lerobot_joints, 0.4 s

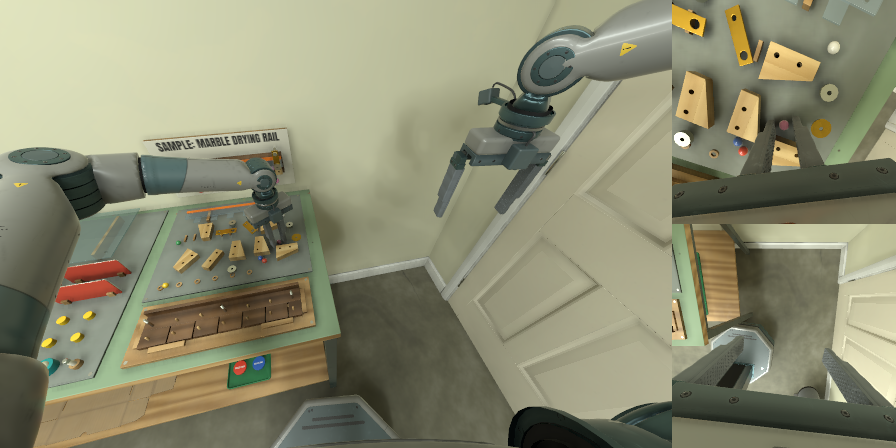R joints -26 135 29 122 -57 66 -133, 474 -322 277, 0 0 -100, 0 -100 0, 128. L joints 91 29 -109 92 -90 71 -79, 637 152 17, 0 0 -100, 62 -79 0, 28. Torso joints 728. Base. Camera 136 -7 599, 70 -5 -72, -7 -100 0
{"right_j1.pos": -26.0, "right_j2.pos": 134.8, "right_j3.pos": 28.9, "right_j4.pos": 122.2, "right_j5.pos": -57.3, "right_j6.pos": 66.3, "right_j7.pos": -133.3, "right_grip.pos": 100, "left_j1.pos": 91.4, "left_j2.pos": 29.3, "left_j3.pos": -109.4, "left_j4.pos": 92.5, "left_j5.pos": -89.6, "left_j6.pos": 71.1, "left_j7.pos": -78.8, "left_grip.pos": 22, "t1.pos": 728.2, "forward.pos": 0.0, "left.pos": 0.0, "turn_left.pos": 0.0}

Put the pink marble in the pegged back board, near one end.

{"right_j1.pos": -26.0, "right_j2.pos": 134.8, "right_j3.pos": 28.9, "right_j4.pos": 122.2, "right_j5.pos": -57.3, "right_j6.pos": 66.3, "right_j7.pos": -133.3, "right_grip.pos": 100, "left_j1.pos": 91.5, "left_j2.pos": 29.3, "left_j3.pos": -109.5, "left_j4.pos": 92.6, "left_j5.pos": -89.7, "left_j6.pos": 71.1, "left_j7.pos": -78.8, "left_grip.pos": 17, "t1.pos": 728.2, "forward.pos": 0.1, "left.pos": -0.2, "turn_left.pos": 0.0}
